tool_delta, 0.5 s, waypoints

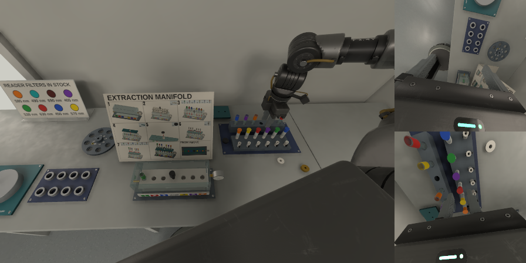R 294 480 432, 0 100 0, 3 0 -100, 30. L -525 246 118, 1 100 0, 3 0 100, 110. Base. Head -21 52. Camera 627, 0 79 62, 100 0 0

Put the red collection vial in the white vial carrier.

R619428514500500500500 L501500500 B500500500 E500500
